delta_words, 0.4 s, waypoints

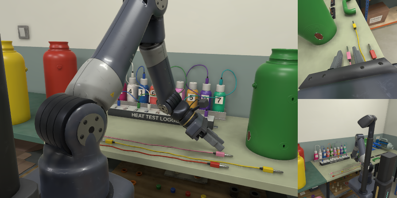R 247 331 702, 78 59 -23, -29 1 -96, 34. Base. Camera 375, 1 25 97, 100 -2 0

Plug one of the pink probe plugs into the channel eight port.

R left 1 down 25 away 3 cw 1 close 11 B500500500
